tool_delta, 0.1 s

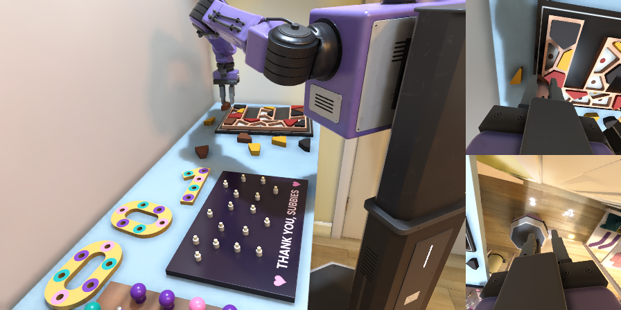R 558 330 1091, 0 100 1, 99 0 16, 33. L -43 384 1147, 0 100 -1, 97 0 -26, 26. Base. Camera 473, -3 49 87, 100 6 0

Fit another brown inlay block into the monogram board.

R500500500500500500500 L555512515500501494474 B500500500
